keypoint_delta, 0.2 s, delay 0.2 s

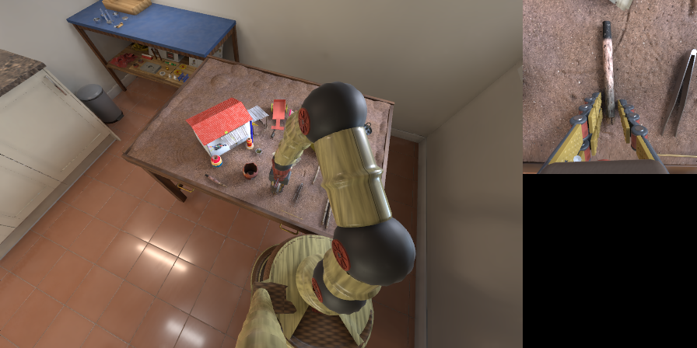R 85 910 392, 0 100 0, 95 0 -32, 26. Base. Head 4 62. Camera 933, 0 88 47, 100 0 0

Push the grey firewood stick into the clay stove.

R500500501517499494483499505 B500500500 E500499
